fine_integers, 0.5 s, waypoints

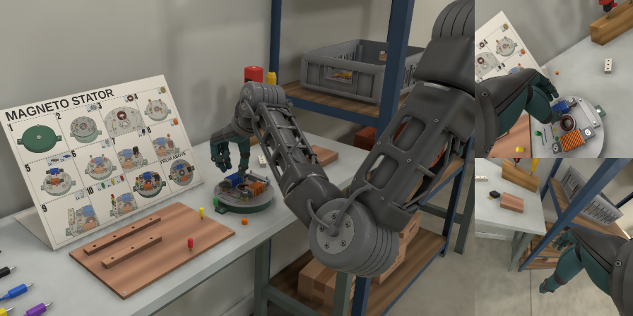R 384 -30 109, 0 0 -100, 100 0 0, 86, tips 15 -4 125, 24 97 125, 6 98 125, -10 40 66. L 454 481 70, 5 -7 -100, -85 -52 -1, 30, tips 15 -24 124, 24 -69 125, 7 -69 125, -10 -41 66. Base. Camera -473 733 529, 88 -25 -41, -27 -96 1
38399,-3028,10863,-22151,-22253,-16,8633,1520,-403,12454,2357,9698,12527,634,9764,12501,-998,4033,6559,45353,48147,7047,27073,-15239,1201,3020,1513,-2408,12418,2360,-6918,12549,653,-6938,12537,-975,-4057,6596,0,0,0

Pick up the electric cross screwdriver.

38375,-3029,10861,-22150,-22251,-12,8619,1515,-402,12442,2411,9719,12527,633,9783,12501,-997,4033,6594,44344,49828,8176,27386,-15416,42,3023,1498,-2381,12421,2363,-6912,12551,679,-6949,12529,-973,-4030,6551,-4,3,2
